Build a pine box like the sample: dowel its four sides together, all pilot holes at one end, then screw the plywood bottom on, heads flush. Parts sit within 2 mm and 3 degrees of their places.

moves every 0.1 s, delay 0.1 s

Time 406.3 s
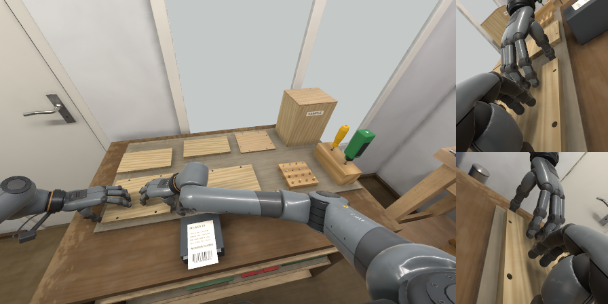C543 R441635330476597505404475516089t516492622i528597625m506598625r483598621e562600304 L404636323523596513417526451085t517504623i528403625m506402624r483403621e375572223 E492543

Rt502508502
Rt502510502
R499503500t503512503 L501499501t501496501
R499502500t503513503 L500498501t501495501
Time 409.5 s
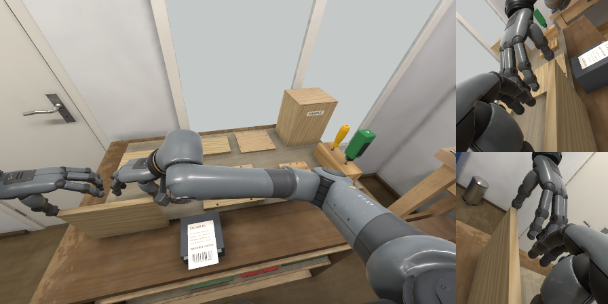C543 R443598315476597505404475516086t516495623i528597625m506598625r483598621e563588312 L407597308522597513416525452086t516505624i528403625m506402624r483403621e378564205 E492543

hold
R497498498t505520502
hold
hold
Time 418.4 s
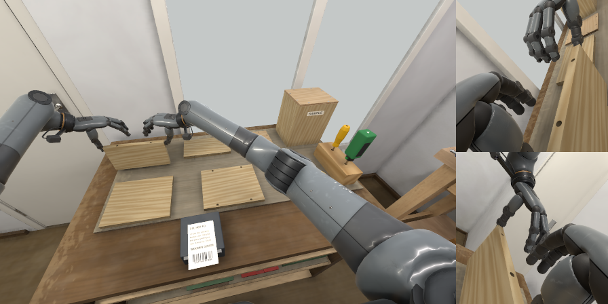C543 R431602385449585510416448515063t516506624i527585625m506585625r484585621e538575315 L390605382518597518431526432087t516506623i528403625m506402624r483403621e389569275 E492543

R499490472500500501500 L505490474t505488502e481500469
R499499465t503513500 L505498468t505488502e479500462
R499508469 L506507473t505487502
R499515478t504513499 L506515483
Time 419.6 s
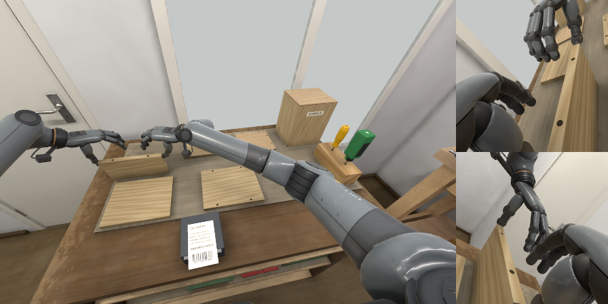C543 R432609372449585510416448514059t517509624i527585625m506585625r484585621e550584314 L390611368518597518431526432086t516505624i528403625m506402624r483403621e380573258 E492543

L504504502t507485502
Rt503510500 Lt507485502
hold
R495503501 L504504504
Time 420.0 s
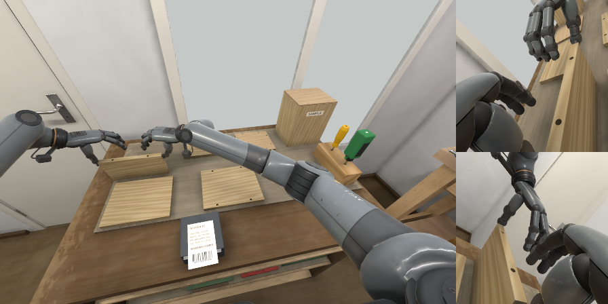C543 R432610372449585510416448514058t517511624i527585625m506585625r484585621e550584314 L390612368517597518431525432085t516504624i528403625m506402624r483403621e381573258 E492543

R496504504t504509500 L503504507
R495504505 L503505509t508486501
R495504505t504508500 L503505509
Rt504507500
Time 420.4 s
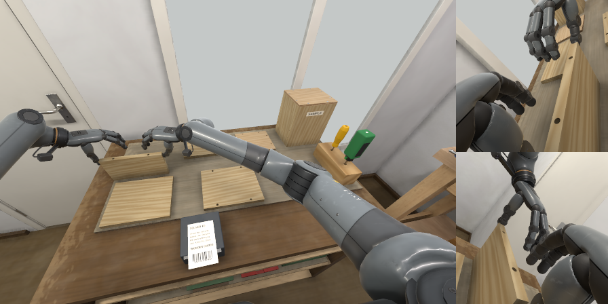C543 R432610374449585510416448514058t517511624i527585625m506585625r484585621e549584314 L389612369517597518431525432084t516503624i528403625m506402624r483403621e382573261 E492543

hold
hold
Rt504506500
Lt507487502
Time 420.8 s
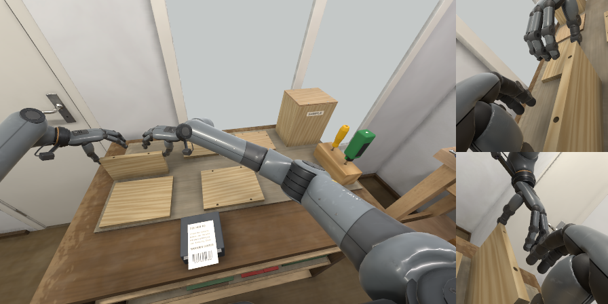C543 R432610374449585510416448514058t517510624i527585625m506585625r484585621e548584314 L389613370517597518431525432084t517503623i528403625m506402624r483403621e382573262 E492543

hold
Rt503506500
hold
R497501499t503505500 L504502501
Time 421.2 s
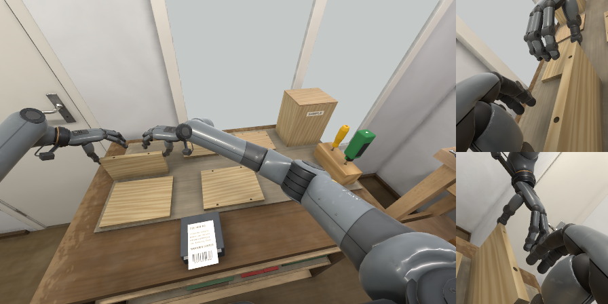C543 R432611374449585510416448514059t517510624i527585625m506585625r484585621e548584314 L389613370517597518431525432085t517504623i528403625m506402624r483403621e382573262 E492543

R499501499 L502501501
R500500499 L500501501
R502499500 L499500501
R505499501 L497499500t504489502
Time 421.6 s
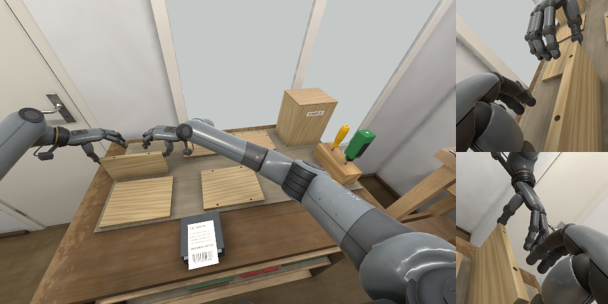C543 R433610374449585510416448514059t517510623i527585625m506585625r484585621e549584314 L389612370518597518431525432083t519502624i528403625m506402624r483403621e382573262 E492543

R510499501t502504500 L492499499t503492501
R517495500 L485495496t501496501
R525490499t499499500 L478490491t498503500
R523490498t498496500 L479489490t495509499
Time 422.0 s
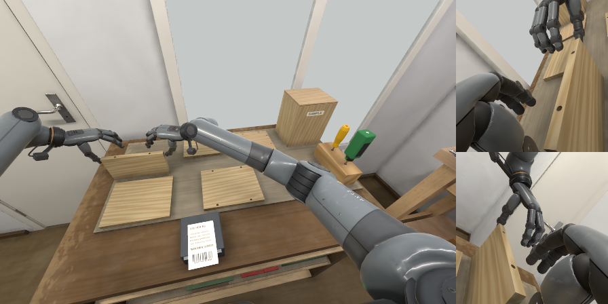C543 R437609374448585510416447515055t520513624i527585625m506585625r484585621e553585314 L385612369519597518431526432074t522493626i528403625m506402624r483403621e383573262 E492543

R512495499t497496500 Lt495510498
Rt498497500 L498499499
Rt499498500 L499501501
hold
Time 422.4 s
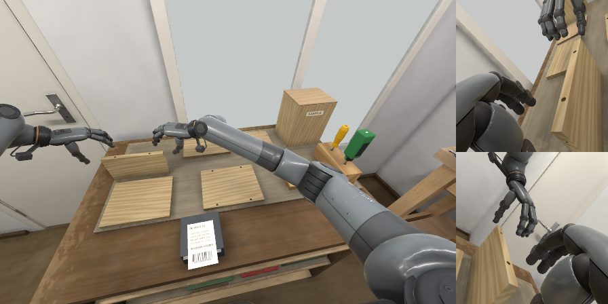C543 R443607374448585510416447515059t517510624i527585625m506585625r484585621e558585314 L380609367519596519431526432083t517502624i528403625m506402624r483403621e381572261 E492543

hold
hold
R513504508499502498500t500494500i500505500m500506500r500505500 L515489507500499500500
R525509517499503496500t500489500i501511500m500511500r499511500e513496501 L531480515
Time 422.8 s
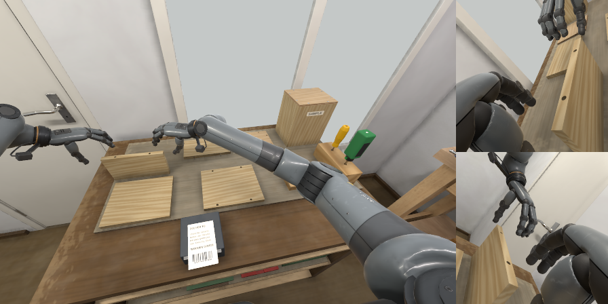C543 R443607374448585510416447515060t517509624i527585625m506585625r484585621e558585314 L380609367519596518432526432085t517504624i528403625m506402624r483403621e382571261 E492543

R532511521499504496500t500488500i501511500m500512500r499511500e514495501 L541481520500499500500e502494507
R532510521498504496500 L546488521500498500500
R531510520498505495500m500503500 L547493522
R530511520499504495500 L547498522500499500500
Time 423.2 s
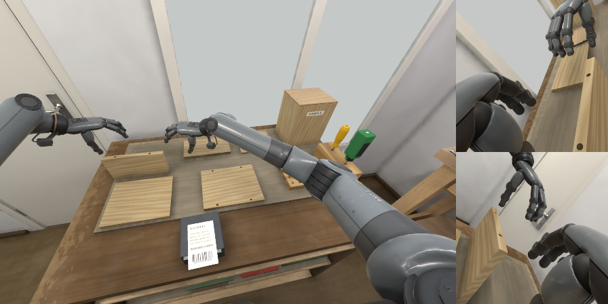C543 R455611382453588511415452520084t517497624i528596625m506597625r483596621e563583314 L395602375518597519433526430085t517504624i528403625m506402624r483403621e382570264 E492543

R529511520499504495500 L547499523
R530511520498504495500 L548500523501498500500
R530510521498505495500 L548500523
R530509520499505495500 L547500522500498500500e516500522
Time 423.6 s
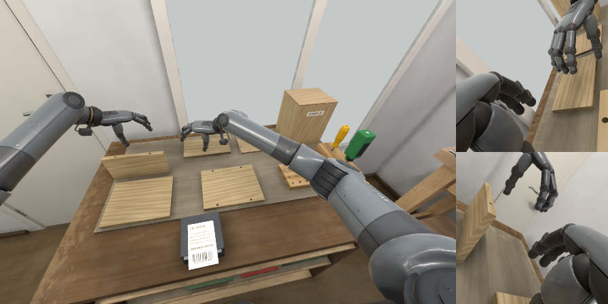C543 R468616391461591511413459527085t517496624i528597625m506597625r483597621e567582314 L416602385518597519434526429085t517504624i528403625m506402624r483403621e388572272 E492543

R529509520499504496500 L546502522e518499522
R530510520499504496500 L545505522
R530511520499504495500 L542513520501499500500
R530511520499504495500 L538521518501498500500
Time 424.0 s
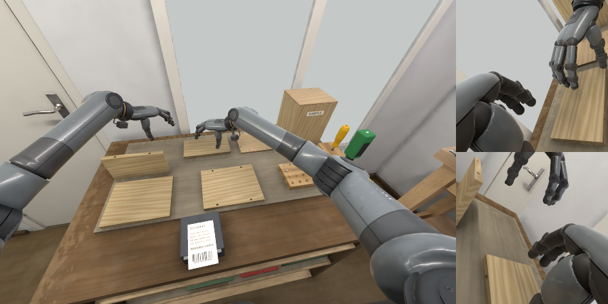C543 R481620400467594512412465533085t517496624i528597625m506597625r483597621e568581314 L436602394517597519435526428085t517504624i528403625m506402624r483403621e396572282 E492543

R527510519499504496500 L530531514
R523511516499504496500 L523539511500499500500
R518512512499503496500 L518544508
R514512509499502497500 L514544506
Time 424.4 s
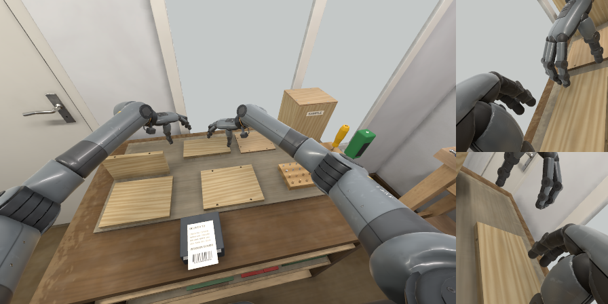C543 R493625408474596512413471539085t517496624i528597625m506597625r483597621e566579315 L450615401517597519437526427085t517504624i528403625m506402624r483403621e406577288 E492543

R508513505 L508536504501499500500
R503513502 L503526502
R500508500 L501514500
hold
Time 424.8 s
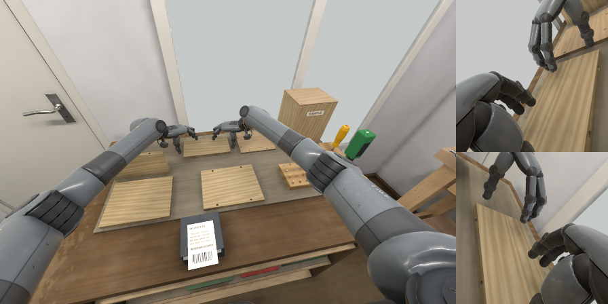C543 R497631410477597511413474541085t517496624i528597625m506597625r483597621e563579316 L454630403517597520438526426085t517504624i528403625m506402624r483403621e412583290 E492543

hold
hold
hold
R500506500 L499505500
R499511500 L500510500
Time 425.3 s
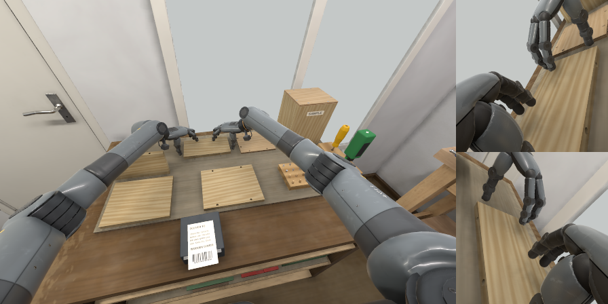C543 R497631410477597511413474541085t517496624i528597625m506597625r483597621e563579316 L454632403517597520438526426085t517504624i528403625m506402624r483403621e412583290 E492543

R499511500 L501510501
R498507500 L502507501
R496504499 L504503501
R494503498 L506501501
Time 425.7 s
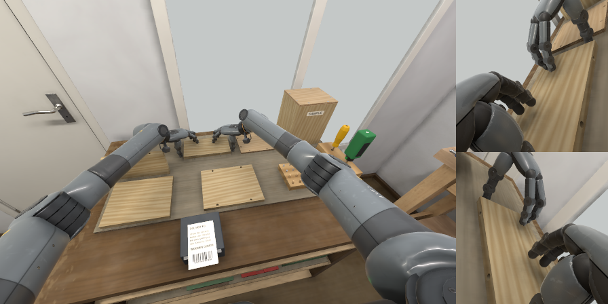C543 R497635411477597511413474541086t517495623i528597625m506597625r483597621e560580316 L454635403517596520438526426085t517504624i528403625m506402624r483403621e414584290 E492543

R493503499t501502501 L506500501e500497502
R494503499t502503501 L505501501
hold
R497502499t503507501
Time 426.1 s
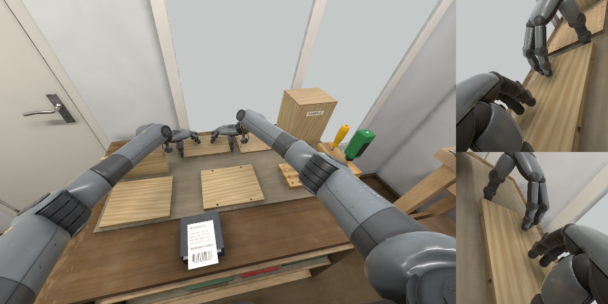C543 R495635410478597511412475541089t515492623i528597625m506597625r483597621e559580316 L456635404517597520438526426086t516506623i528403625m506402624r483403621e415584291 E492543

Rt504508501e502498501 L502499501
R497500499t505508502 L502498501t502497501
R497498500t505509502 L501497500t503496501
R497495500t505509502 L501494500t503495501
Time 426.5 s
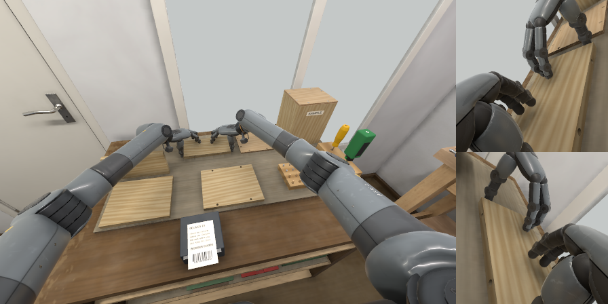C543 R495635410478597511412475541089t515492622i528597625m506597625r483597621e560579316 L457635404517597520437526426088t515507623i528403625m506402624r483403621e415583291 E492543

R497486499t504509502 L501486500t503494501
R498476499t504509502 L502476501t504493502
R497466500t504509502 L503465502t504492502
R497457502t504509502 L502456503t505491502
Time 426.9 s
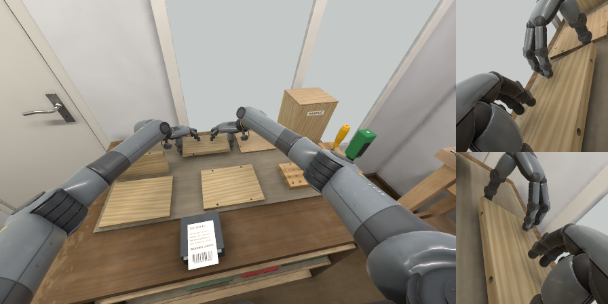C543 R495630410477597511412475541086t516495623i528597625m506597625r483597621e562578316 L456630404517597520437526427089t515508622i528403625m506402624r483403621e413582291 E492543

R496453504 L502453504t505490502
R496452505t504509501 L502453505t505490502
R497455503t504509501 L503455504t505490502
R499459500 L506460501t505489502e497481504
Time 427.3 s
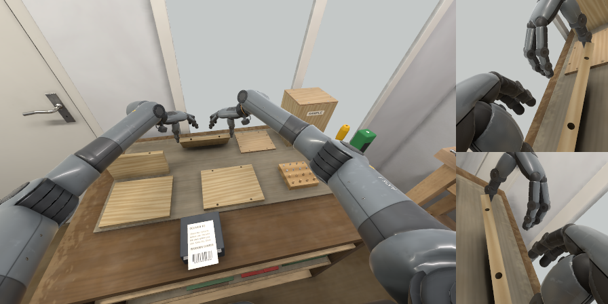C543 R495612412477597512412475541086t517495624i528597625m506597625r483597621e564571318 L456612406516597520437526427088t516507623i528403625m506402624r483403621e411575293 E492543

R504469492 L511469494
R510480484t504510502 L517480484t505489502
R518490474e543504487 L524491475t506488502
R522498468e548506482 L528499469
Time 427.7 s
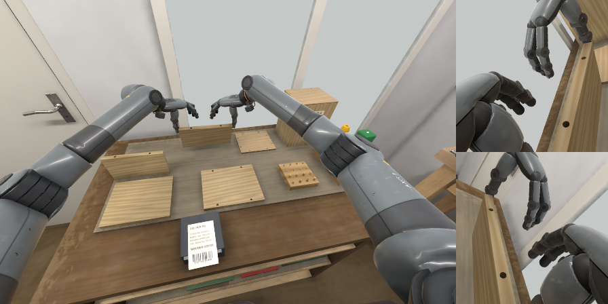C543 R498599410477597512412475541086t516495623i528597625m506597625r483597621e571567318 L459599403516597520437526427087t516506623i528403625m506402624r483403621e408570292 E492543

R517508471t504511502 L524507473
R509514480 L517514482
R502520490 L510521492t505489502
R498523497t505512502 L505524498
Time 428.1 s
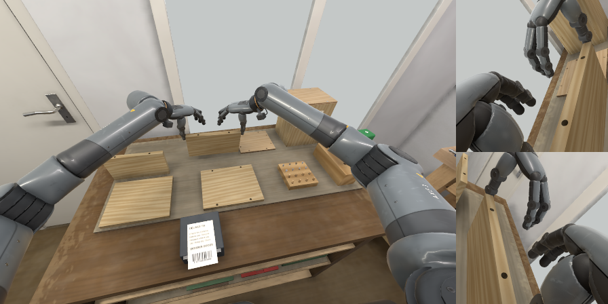C543 R506602400477597512412474541086t516495623i528597625m506597625r483597621e586571312 L467602393516597520437526427086t516505623i528403625m506402624r483403621e402574288 E492543

R496518499 L503518500t506489502
R496511498t505512502 L504510499t506489502
R496506497t505512502 L504506499
R496506497 L504506499
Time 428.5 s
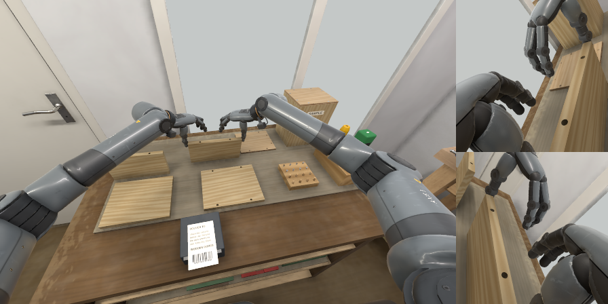C543 R507610399477597512412474541086t516495623i528597625m506597625r483597621e587574310 L467610392516597520437526427085t517504624i528403625m506402624r483403621e403578286 E492543

R496506499t505512502
L505502501t506488502
Lt506487502
hold
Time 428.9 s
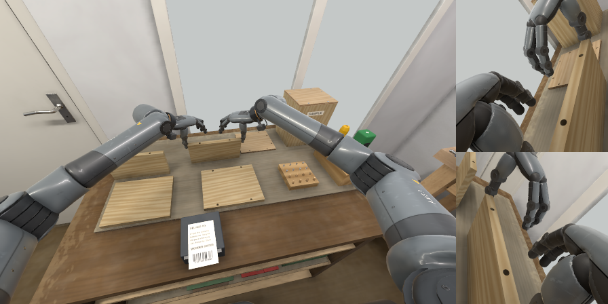C543 R507611399478597512412475541085t516496624i528597625m506597625r483597621e587575310 L467611392516597520437526427086t516505623i528403625m506402624r483403621e404578286 E492543

R497502499 L505501500
R497503502t506511501 L504502503
R497504505 L503503506
R496503506 L502503508t507486502
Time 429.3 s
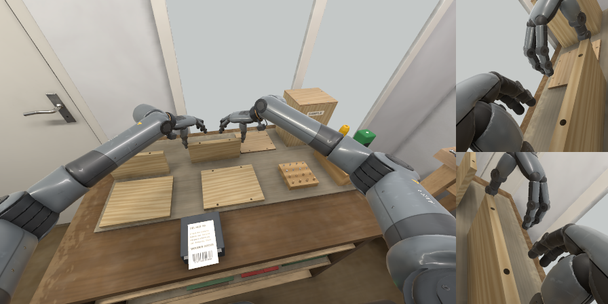C543 R507611400478597512412475541084t517497624i528597625m506597625r483597621e586575311 L467611393516597520437526427086t516505623i528403625m506402624r483403621e404578287 E492543

R495503506t505509501 L503503507
R495502504t504508501 L504502505
Lt507487501
Rt504507502
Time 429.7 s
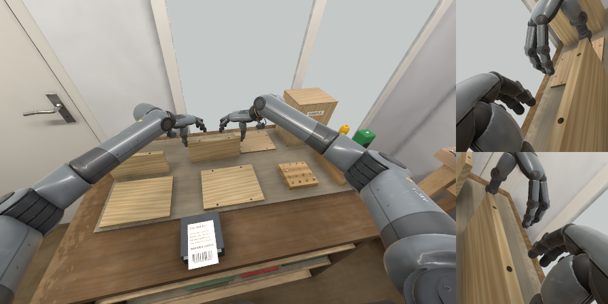C543 R507612402478597511412475541083t517498624i528597625m506597625r483597621e584575312 L466612395516597520437525427085t516504624i528403625m506402624r483403621e406578288 E492543

hold
hold
Lt507490502
hold
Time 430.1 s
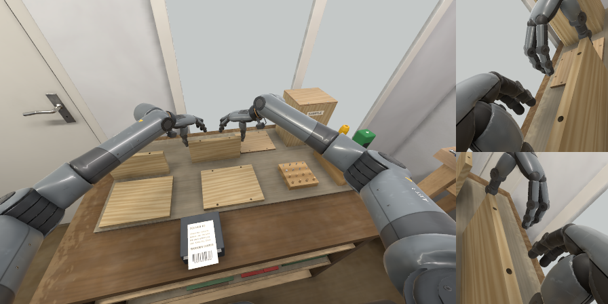C543 R507612402478597511412475541086t517495624i528597625m506597625r483597621e583575312 L467612395516597520437525427083t517502623i528403625m506402624r483403621e406578288 E492543

Lt506491502
hold
Rt505511502
Lt506491501
R496502499t504511501 L503502500t505491501
R498501499t504512501 L501501500
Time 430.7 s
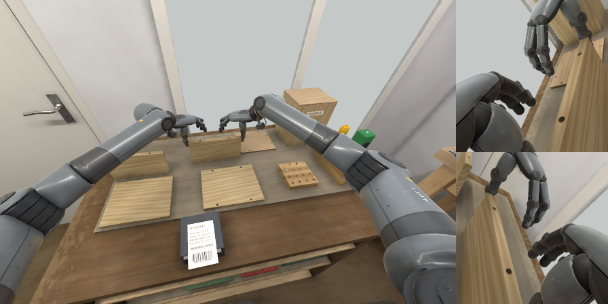C543 R507612402478597512412475541086t517495624i528597625m506597625r483597621e583575312 L467612395516597520437525427084t518503624i528403625m506402624r483403621e405578288 E492543

R499500500 L500500500
R500499500 L499499500t505492501
R503498500 L496499499t504493501
R507498500t504507501 L492498498t503495501
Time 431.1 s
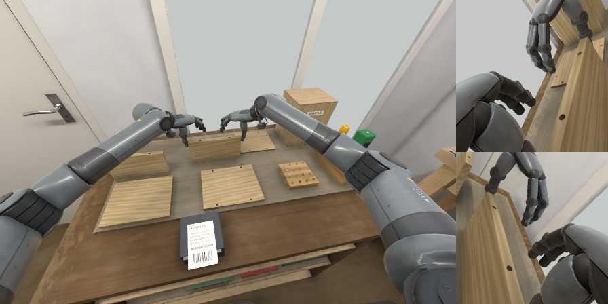C543 R508612402477597511412475541082t518499624i528597625m506597625r483597621e584575311 L466612395517597520437526427081t520501624i528403625m506402624r483403621e405578288 E492543

R514495499t503505501 L486496494t501497501
R523490496t501501501 L479491488t499500500
R525489494t497494500e520493491 L478490485t496506499
R515494495t496492499 L487493490t496507499
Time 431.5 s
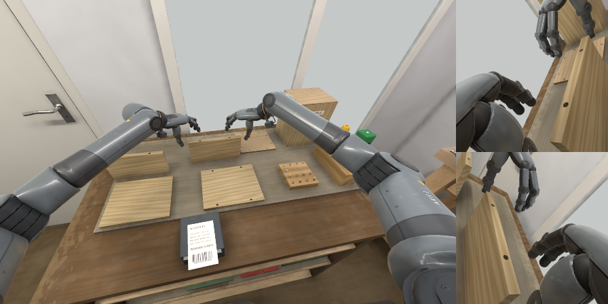C543 R515609401477597512413474541077t521504625i528597625m506597625r483597621e588574310 L459609392517596520438526426078t521497625i528403625m506402624r483403621e401577284 E492543

R505498498t497493499
Rt498496499
hold
hold
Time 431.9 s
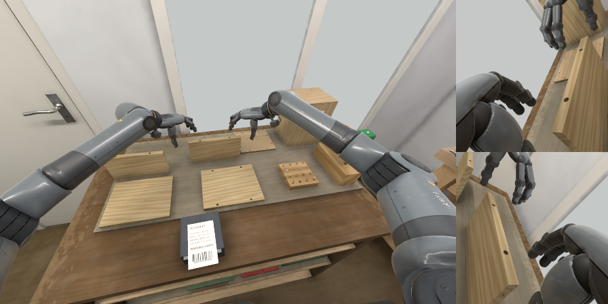C543 R517608400477597511413474541084t517497624i528597625m506597625r483597621e591573308 L457608390517596520438526426085t517504624i528403625m506402624r483403621e398577282 E492543

hold
R500499499 L500499499
hold
R500500500 L500499500
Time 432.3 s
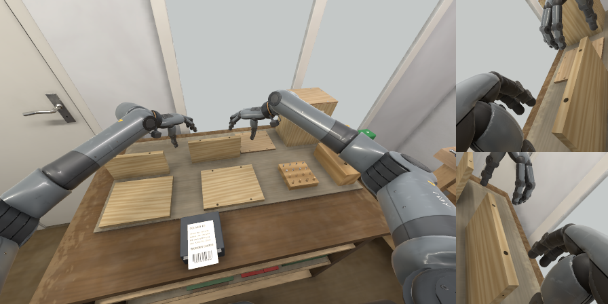C543 R517608400477597511413474541085t517496624i528597625m506597625r483597621e591573309 L457608390517596520438526426085t517504624i528403625m506402624r483403621e398577282 E492543

hold
hold
hold
Rt500499500i500501500m500497500
Rt500497499i500504500m500481495r501487499
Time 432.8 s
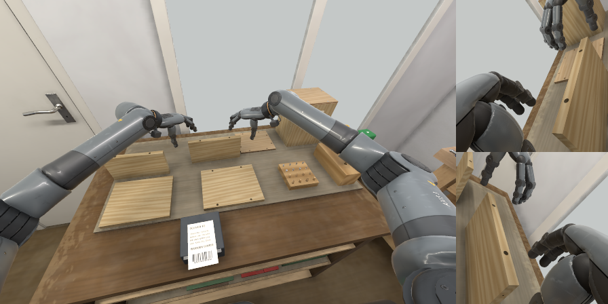C543 R517608400477597511413474541085t517496624i528597625m506597625r483597621e591573308 L457608390517596520438526426085t517504624i528403625m506402624r483403621e398577282 E492543

Rt500494499i501506500m500458479r503461488
Rt500492498i500506499m500455461r504447464
Ri500504499m500468460r503459451
Rr501481459
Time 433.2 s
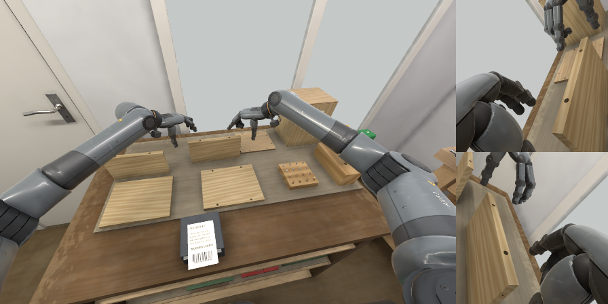C543 R517608400477597511413474541072t517489622i529604624m506552596r487549599e591573308 L457608390517596520438526426085t517504624i528403625m506402624r483403621e398577282 E492543

hold
Rm500498494r500500493
hold
hold
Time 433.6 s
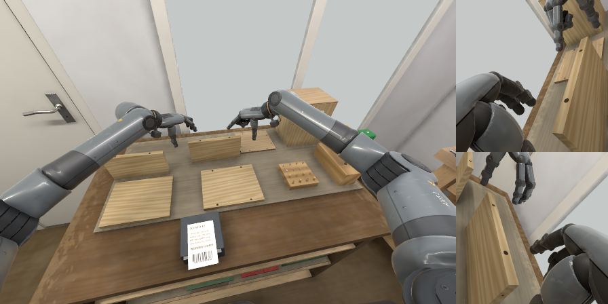C543 R517608400477597511413474541071t517487622i529605624m506544577r487540568e591573308 L457608390517596520438526426085t517504624i528403625m506402624r483403621e398577282 E492543

R515499485499503498500t500509502i499493501 L498485499500499500500
R531499469497506495500t500514502i499488501 L495472497499498500500
R539499462497506495500t500517498i498485499 L488473490498494501500
R539499462497505495500t500513494i499487495 L479484484496489501500
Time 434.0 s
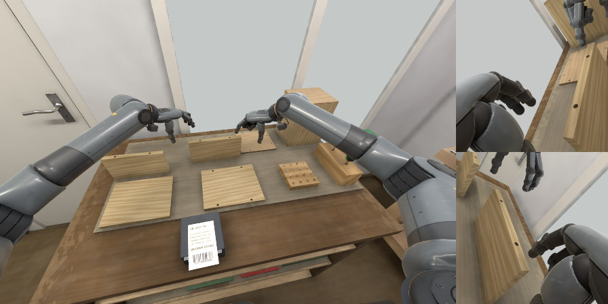C543 R526608392482598510414479546056t517497624i528596625m506543575r487540567e600571303 L455601389517597519439525425085t517504624i528403625m506402624r483403621e397574281 E492543

R538500463496505495500t500512487i499487487 L466492480494483502500e477489477
R535500464496505495500t500511487i499488486 L458496476493479502500
R536501463496505495500t500511490i499490490e529471463 L455496474493478502500
R538500463497505496500t500510495i499490496 L456494473493478502500
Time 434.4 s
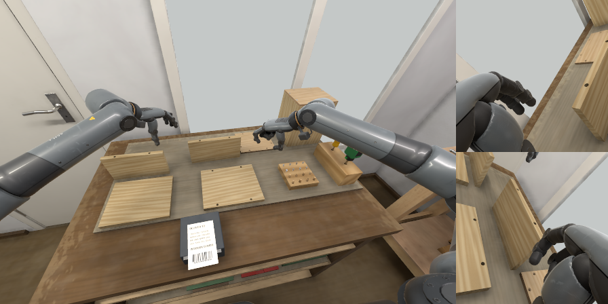C543 R542608376489599507417487554030t517514611i527578611m506543575r487540567e615564288 L440597380509599514461517409085t517504624i528403625m506402624r483403621e388570273 E492543

R539503463496505496500t500509498i499490499 L456493473492478503500
R536507465496505496500t500510500i499492500 L456494474492478503500
R530515471497505496500t501506498i500495497m500500498r500500498 L454495474492478502500
R524524477497504496500t501496500i500498500m500500499r500500499 L457496476493479502500
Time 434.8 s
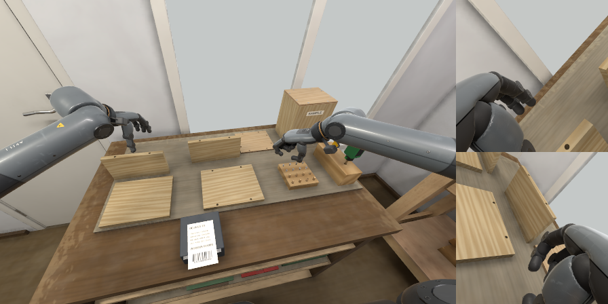C543 R558610361496600504421494561013t517525608i526567609m506543575r487540567e623549272 L420595368503600506493506400085t517504624i528403625m506402624r483403621e380564261 E492543

R518533482497503497500t500498500i500497500 L473497485495487502500
R514538487498502498500t500500501m500500501r500500501
R509535493
R504527497500501499500t500504500
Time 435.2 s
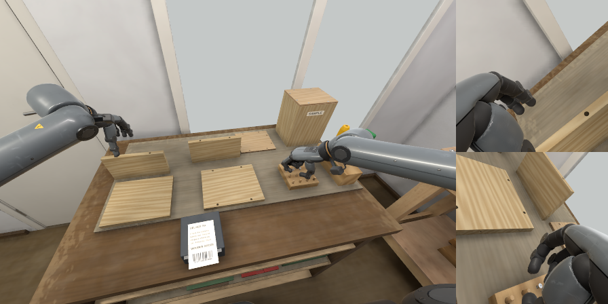C543 R566624354500600501423499564012t517525608i525564609m506543575r487540567e625545266 L411594363501600500508500400085t517504624i528403625m506402624r483403621e377560255 E492543

R501514499t500507497i499493497m500500499r500500499 L500500500500500500500
Rt502516493i499485492m500500497r500500497
Rt500501500i500499500m500501500r500499500
Ri500506503m500500501r500500501
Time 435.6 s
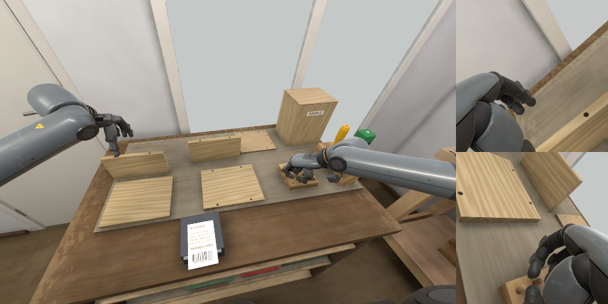C543 R566629354500600501424500564000t518536604i525554604m506544573r487540565e625548267 L411594363501600500508500400085t517504624i528403625m506402624r483403621e377560255 E492543

R500500500i501510505
hold
hold
hold
L500500500
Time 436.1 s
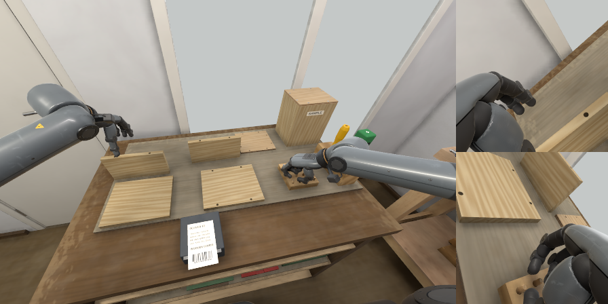C543 R566629353500600501424500564008t517529607i525563609m506544575r487540567e625548266 L411594363500600500508500400085t517504624i528403625m506402624r483403621e377560255 E492543

L500501500
hold
hold
hold
R500506500
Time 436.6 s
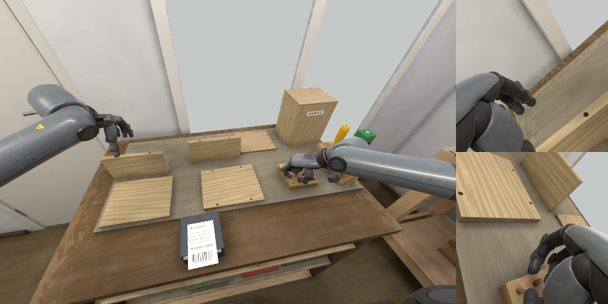C543 R566629353500600501424500564008t517529607i525563609m506544575r487540567e625548266 L411594363500600500508500400085t517504624i528403625m506402624r483403621e377560255 E492543

R500513500
R500514500
R500510500
R500505500500500500500
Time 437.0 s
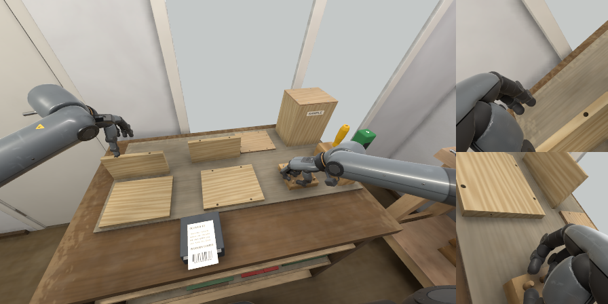C543 R566634353500600501423500564008t517529607i525563609m506544575r487540567e625551267 L411594363500600500508500400085t517504624i528403625m506402624r483403621e377560255 E492543

hold
hold
R500500500t500503500i500497500
Rt500505500i500495500
hold
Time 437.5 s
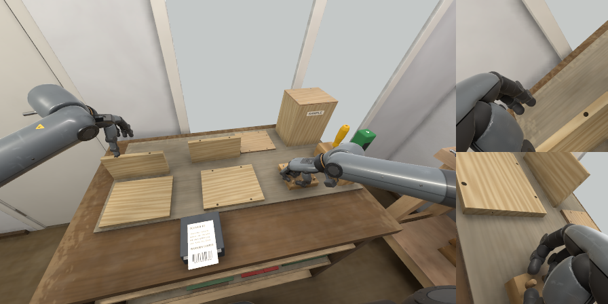C543 R566635353500600501423500564006t517531607i525562609m506544575r487540567e625552267 L411594363500600500508500400085t517504624i528403625m506402624r483403621e377560255 E492543

Ri500495500
Rt500502500i500495500
Rt500502500i500495500
Rt500503500i500495500
